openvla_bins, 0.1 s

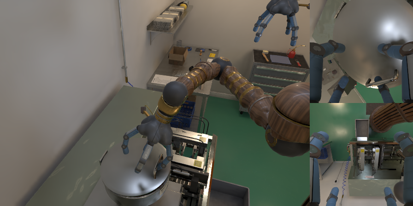R 584 -336 1061, 0 79 61, -89 28 -36, 195, tips 0 -110 179, 109 0 179, 0 109 179, -109 0 179. L -46 205 804, -40 84 38, 18 -33 93, 110, tips 0 65 179, 65 0 179, 0 -65 179, -65 0 179. Camera 979, 0 -79 -61

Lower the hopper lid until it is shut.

128 128 128 128 128 128 255 128 128 128 128 128 128 128 128 128 128 128 128 128 129 128 129 126 129 144 128 128 128 128 128 128 128 128 128 128 128 128
